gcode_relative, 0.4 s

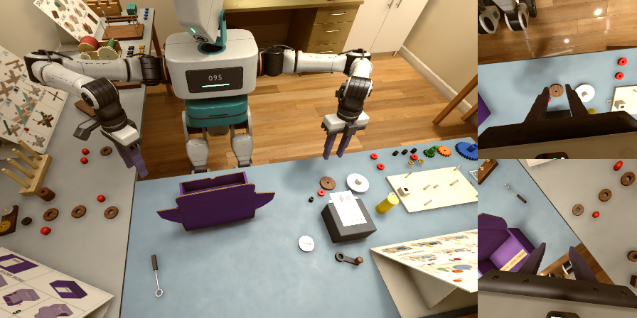R 430 -282 161, 17 1 -98, -71 -69 -13, 60. L 432 386 112, 14 1 -99, -6 100 0, 42. Base. Camera 880 -28 771, -58 9 -81, 15 99 1

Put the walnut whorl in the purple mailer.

T2 G91 G1 X43.8 Y-6.9 Z-31.9 A0.3 B0.6 C-8.0 S82.0
